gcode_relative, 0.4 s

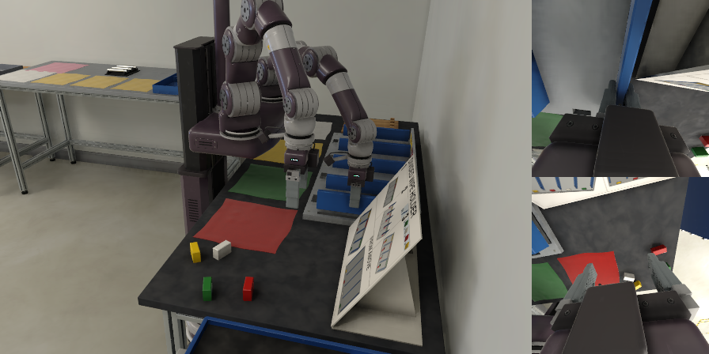R 292 -463 1061, 0 0 -100, 0 -100 0, 94. L 421 -202 916, 0 -1 -100, 0 -100 1, 18. Base. Camera 466 -1407 1567, -23 87 -44, 97 26 0

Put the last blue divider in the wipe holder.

T2 G91 G1 X1.5 Y0.2 Z-3.3 A0.0 B0.0 C0.0 S0.2
